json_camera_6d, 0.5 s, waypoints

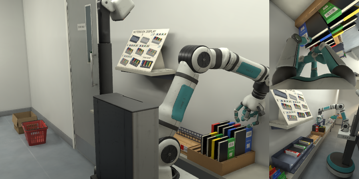R 530 157 1362, -19 85 48, -51 -51 69, 41, tips 0 -24 146, -15 4 116, 18 25 146, -18 25 146, 20 7 90. Base. Camera 637, -2 -98 -19
{"arm": {"position": [0.530, 0.157, 1.362], "rotation": [-0.838, 0.113, -0.535, -0.511, -0.509, 0.693], "gripper": 0.041, "thumb": [0.000, -0.024, 0.146], "index": [-0.015, 0.004, 0.116], "middle": [0.018, 0.025, 0.146], "ring": [-0.018, 0.025, 0.146], "little": [0.020, 0.007, 0.090]}, "base": [0.000, 0.000, 0.000]}

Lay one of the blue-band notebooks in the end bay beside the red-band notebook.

{"arm": {"position": [0.531, 0.211, 1.373], "rotation": [-0.838, 0.113, -0.534, -0.511, -0.508, 0.693], "gripper": 0.041, "thumb": [0.000, -0.024, 0.146], "index": [-0.018, 0.005, 0.112], "middle": [0.018, 0.025, 0.146], "ring": [-0.017, 0.025, 0.147], "little": [0.020, 0.007, 0.094]}, "base": [0.000, 0.000, 0.000]}
